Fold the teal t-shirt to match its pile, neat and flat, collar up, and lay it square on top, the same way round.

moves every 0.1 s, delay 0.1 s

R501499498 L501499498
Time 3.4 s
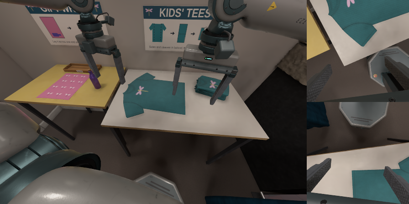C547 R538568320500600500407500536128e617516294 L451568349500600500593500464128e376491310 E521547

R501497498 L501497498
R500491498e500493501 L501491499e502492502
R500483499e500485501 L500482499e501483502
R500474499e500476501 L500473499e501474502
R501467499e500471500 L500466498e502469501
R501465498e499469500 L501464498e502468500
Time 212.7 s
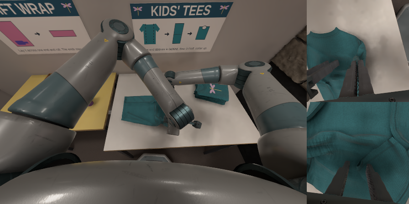C556 R522664343499599485505515599040e600571330 L524642309501595530485530406004e469542343 E503556

R499500501503500500491
R499500502503500500500
R499500502502500500495
R499500503
R499500503500500500495
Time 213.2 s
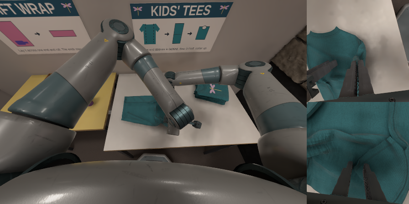C556 R522664344499599488505512599026e600571330 L524642309501595530485530406004e469542343 E503556

R499500503
R499500502500500500496
R500500502
R500500502500500500495
R500500503
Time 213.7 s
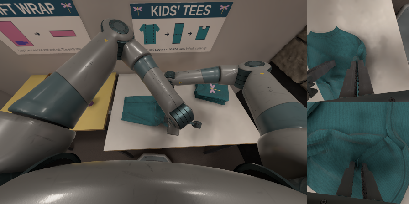C556 R522664346499599488505512599011e600571330 L524642309501595530485530406004e469542343 E503556

R500500503
hold
hold
hold
R499500502501500499494
R499500503501500499494
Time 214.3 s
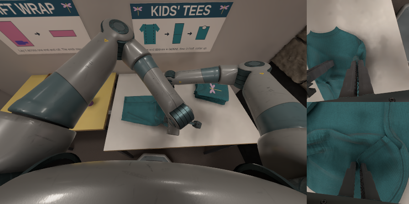C556 R523664347499599488505512599011e600571330 L524642309501595530485530406004e469542343 E503556

R499500503
R499500502500500500500
hold
hold
hold
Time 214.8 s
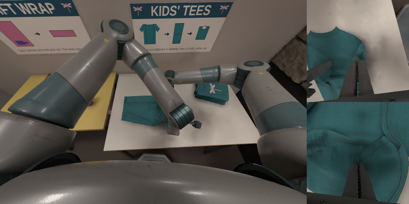C556 R523665348500599488505512599003e599571330 L524642309501595530485530406004e469542343 E503556

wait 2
R500485501
R501471504501500500500
R501460508502500500500
R502458509
R501460511502500500500
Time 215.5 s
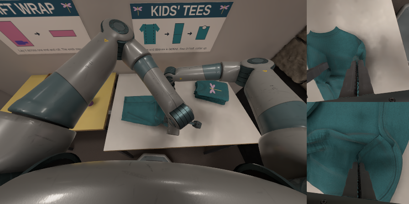C556 R523658349499599489506511599003e601567331 L524642308501595530485529406004e469542343 E503556

R502462512e501475503
R502464515
R502465517501500500500
R503468519
R503472519501500499500
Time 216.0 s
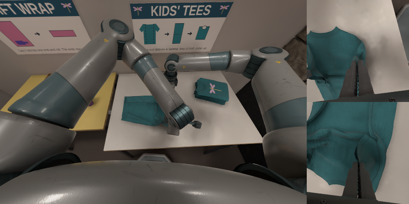C556 R524643355499600491506509599003e602557331 L524642308501595530485530406004e469542343 E503556

R503476519502500499500
R502479519
R502481520502500500500
R502484520502500500500
R502486521502500500500
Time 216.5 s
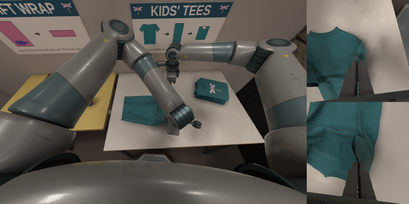C556 R526633363500600493506507600003e601551332 L524642308501595530485530406004e469542343 E503556

R502489520
R501492514502500500500
hold
R500498502
hold
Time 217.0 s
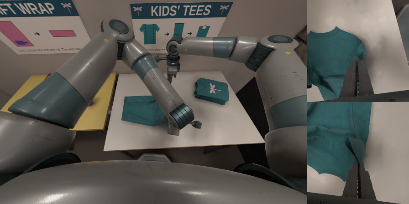C556 R526629370499600495506505600003e600549332 L524642308501595530485530406004e469542342 E503556

hold
hold
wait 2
R499498492503500499500 L501499497
R499497485505500499500 L502500495502500499500e507498498
R499500478506500499500 L504500493503500499500e511500497
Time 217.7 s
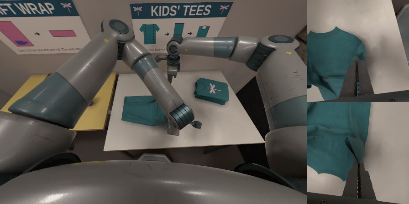C556 R527629369500600497506503600003e601549332 L525642308501595530485530406004e469542342 E503556

R499505476505501500500 L505500491504500500500
R499513475504502500500 L506501490504500500500
R498520475503502500500 L507501490504500500500
R498526475503502500500 L507502490504500500500
R497529475503502500500 L507501490504500500500
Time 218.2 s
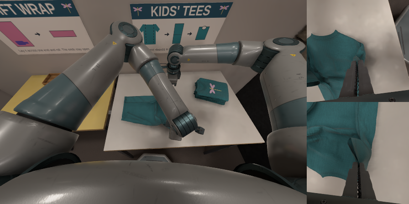C556 R526634360500600503507497600003e604550331 L527642305502594535485534407004e476543341 E503556

R498529475504503500500 L506501490504500500500e515509495
R498529476 L506501490504500499500e513513495
R498527477504502500500 L505501491504500499500e510517497
R497526477503502500500e500516498 L504500492e507519499
R497524477503502500500 L503500494502500500500e503513499
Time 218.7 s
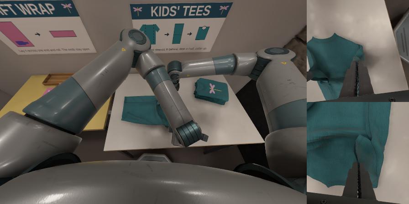C556 R526646351500600508510492599003e606557330 L530643302502592540485539409004e483547338 E503556

R497523477503502500500 Le500508500
R497523477503502500500
R497522478503502500500
R498520480503503500500
R498518483503502500500
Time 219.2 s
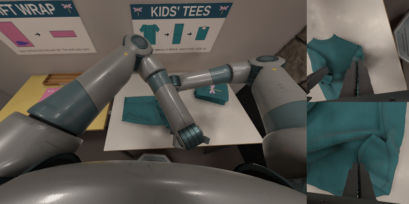C556 R525656342501599512513488598003e605564329 L531644301502591541485540410004e484551337 E503556

R498516485503502500500
R498514487503501500500
R499512488503500500500
R499510490503500500500
R499506493
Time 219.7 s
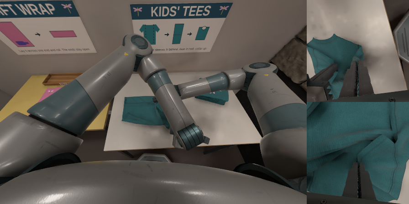C556 R525662337501599516515484597003e605571328 L531644301502591540485540410004e484551337 E503556

hold
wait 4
L498499499
hold
hold
hold
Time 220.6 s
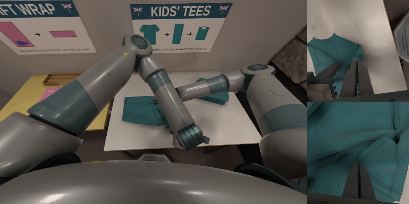C556 R525664336501598518515482597003e605573328 L530644301502591540485540410004e484551338 E503556

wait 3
R499498499500500500521
R499498499500500500523
hold
R499498497
R499496494
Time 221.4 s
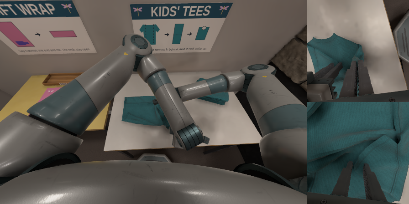C556 R525664336501598518515483597026e605573328 L530644301502591541485540410004e484551338 E503556

R499493492
R500485493499500500500
R500477495497500500503
R502472499496500500500
R503472500495500500503
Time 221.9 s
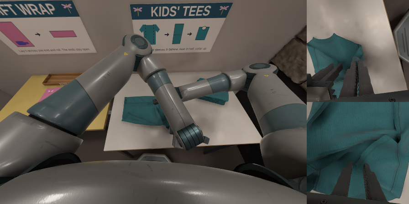C556 R525660334500599517515483597029e605571328 L530644301502591541485540410004e484551338 E503556

R506474503494499500500e508478500
R510476505494499500508e511478498
R516478508495498500500e516477495
R522480510495498500510
R527482512495498500500
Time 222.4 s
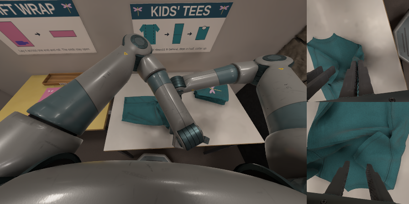C556 R528649335500600509514491599040e610562327 L530643301502591540485540410004e484551337 E503556

R531483514494498500510 L499498500
R534486513494498500500 L498492504497499499500
R536488512495498500509 L497486509493497499500
R537492510497498500500 L496481513490495499500
R538494509498498499510 L496480515488494499500
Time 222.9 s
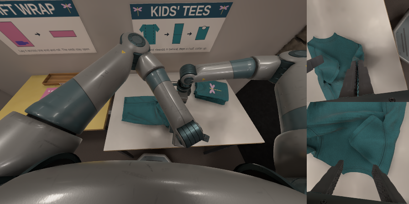C556 R540643341500600502511499599069e620555322 L530642302502592538486538409004e481549339 E503556

R541496508499497499500 L496481515488494498500
R545496507500497499510 L496482515488494498500
R549497505e533494471 L496485515490495498500
R552497504500498500511e534493468 L496486516491495499500
R554497503500498500500e534492466 L496487516492495500500
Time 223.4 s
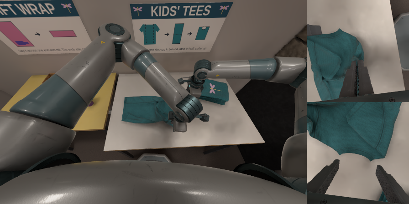C556 R558642344500600500508500600089e633553312 L529635308501597523494523403004e465545344 E503556

R553498502500498500500 L496488517492494500500
R539498502 L496489517493494500500
R522499500 L496491517493494499500
L496492517493495499500
L495494516493495499500
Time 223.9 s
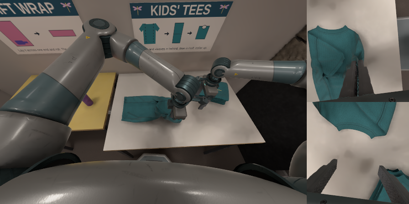C556 R576640346499600500506500600100e644550300 L527629315500599512502512401004e454542346 E503556

L496496512
L498498506497498500500
hold
L500499499
hold
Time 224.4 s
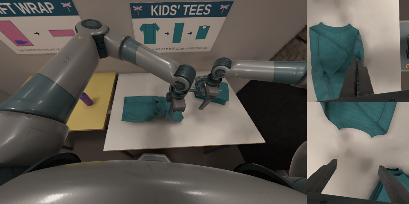C556 R577640345500600500506500600100e644550299 L527628320500600505507505400004e449543346 E503556

hold
hold
hold
L499499507497498500500
L499500515495496500500
L500502523494493499500
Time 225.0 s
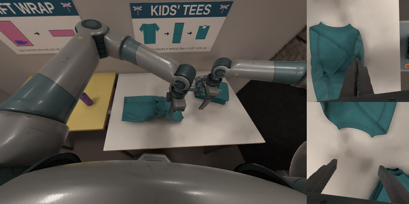C556 R577640346500600500506500600100e644550300 L527628321500600504507504400004e449543346 E503556

L500507525494493499500e488509501
L500513525495492498500
L500520524496493498500
L499525524496492498500
L499528524497493498500
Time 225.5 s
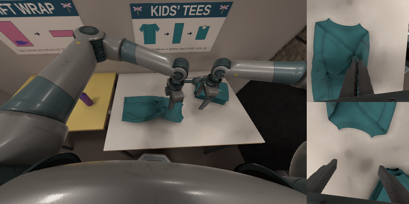C556 R577641345500600500506500600100e644550300 L527633331502600496517496402004e444548347 E503556

L499529523496492498500
L499529522497492498500
L499527522496493499500
L500525522496493499500
L500523522496494499500
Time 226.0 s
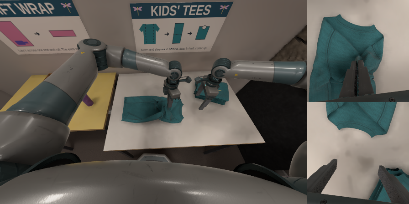C556 R577641345500600500506500600100e644550299 L527645340504599490527489404004e441558346 E503556

L499523521496494498500
L499522521497494498500
L499522520496494498500
L500520518496494499500e505515497
L500518516496494499500
